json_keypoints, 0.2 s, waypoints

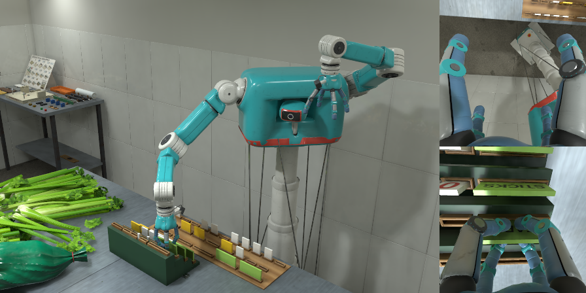R 382 -556 111, 6 1 -100, 100 -3 6, 14, tips 0 -13 121, 12 0 123, 0 14 123, -13 0 122. L 419 -2 621, 0 0 -100, 0 -100 0, 126, tips 0 73 123, 73 0 123, 0 -73 123, -73 0 123. Base. Camera 1857 -574 1063, -92 13 -36, 14 99 1
{"right": {"points": [374.1, -557.5, 230.4, 365.0, -555.3, 109.6, 398.5, -556.3, 111.7], "thumb": [0.0, -12.7, 120.9], "index": [12.4, 0.0, 123.2], "middle": [0.0, 14.3, 122.8], "ring": [-13.2, 0.0, 122.4]}, "left": {"points": [419.2, -1.9, 740.9, 419.0, -75.0, 620.9, 419.0, 71.1, 620.9], "thumb": [0.0, 72.7, 123.1], "index": [72.8, 0.0, 123.1], "middle": [0.0, -72.8, 123.1], "ring": [-72.8, 0.0, 123.1]}, "base": [0.0, 0.0, 0.000]}

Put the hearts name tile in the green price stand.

{"right": {"points": [373.8, -557.3, 255.0, 352.9, -554.7, 133.4, 410.3, -556.5, 137.1], "thumb": [0.0, -28.7, 122.9], "index": [25.4, 0.0, 123.2], "middle": [0.0, 25.3, 122.8], "ring": [-27.2, 0.0, 122.4]}, "left": {"points": [419.0, -1.9, 740.9, 418.9, -75.0, 620.9, 418.9, 71.1, 620.8]}}
